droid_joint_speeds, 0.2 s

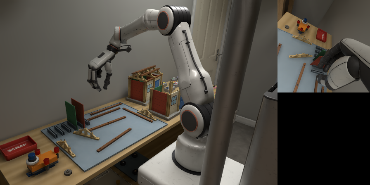R joints 15 26 83 11 88 -125, 646 -24 232, -1 -4 -100, 28 96 -4, 16, tips 21 48 177, 34 85 178, 9 85 178, -14 57 94, -30 55 85. Torso joints 580. Base. Camera -208 623 616, 63 -69 -36, -73 -68 4

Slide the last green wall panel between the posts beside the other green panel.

[-0.48, 0.53, -0.73, -0.22, 0.33, -0.16, 0.89, 0.000, 0.000, 0.000, 0.000, 0.000, 0.000, 0.000, 0.000, 0.000, 0.000, 0.000, 0.000, 0.000, 0.000, 0.000, 0.000, 0.000, 0.000, 0.00]
